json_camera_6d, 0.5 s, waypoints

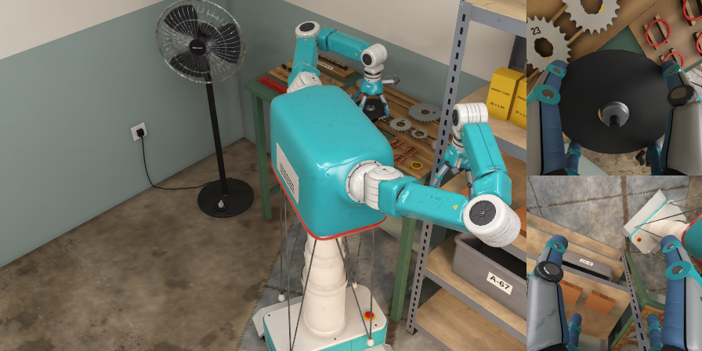R 519 20 1491, 6 77 64, -31 -59 74, 126, tips 0 -73 123, 72 0 123, 0 72 123, -72 0 123. L 395 -249 2041, 7 77 64, 75 38 -54, 126, tips 0 72 123, 72 0 123, 0 -72 123, -72 0 123. Base. Camera 1263, -7 -77 -64
{"right": {"position": [0.519, 0.020, 1.491], "rotation": [-0.948, 0.248, -0.201, -0.313, -0.594, 0.741], "gripper": 0.126, "thumb": [0.000, -0.073, 0.123], "index": [0.072, 0.000, 0.123], "middle": [0.000, 0.072, 0.123], "ring": [-0.072, 0.000, 0.123]}, "left": {"position": [0.395, -0.249, 2.041], "rotation": [0.655, -0.517, 0.551, 0.752, 0.381, -0.537], "gripper": 0.126, "thumb": [0.000, 0.072, 0.123], "index": [0.072, 0.000, 0.123], "middle": [0.000, -0.072, 0.123], "ring": [-0.072, 0.000, 0.123]}, "base": [0.000, 0.000, 0.000]}

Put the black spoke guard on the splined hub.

{"right": {"position": [0.520, 0.020, 1.491], "rotation": [-0.948, 0.247, -0.202, -0.313, -0.594, 0.741], "gripper": 0.126, "thumb": [0.000, -0.073, 0.123], "index": [0.072, 0.000, 0.123], "middle": [0.000, 0.072, 0.123], "ring": [-0.072, 0.000, 0.123]}, "left": {"position": [0.398, -0.225, 2.060], "rotation": [0.654, -0.520, 0.549, 0.753, 0.386, -0.533], "gripper": 0.115, "thumb": [0.000, 0.062, 0.126], "index": [0.057, 0.005, 0.127], "middle": [0.000, -0.060, 0.127], "ring": [-0.057, 0.005, 0.127]}, "base": [0.000, 0.000, 0.000]}
